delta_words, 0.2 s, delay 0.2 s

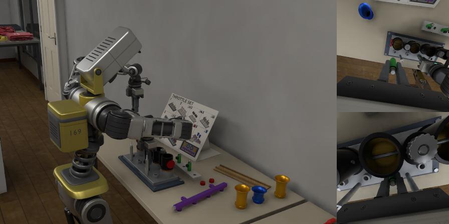R -85 852 1716, 1 100 1, 51 0 -86, 17. L -159 644 1900, 0 100 0, 48 0 -88, 17. Base. Camera 931, 1 33 95, 100 -2 0

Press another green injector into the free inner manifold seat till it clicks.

R right 1 down 19 tipaway 0 close 17 L right 1 down 1 away 1 tipaway 0 close 17 B500500500
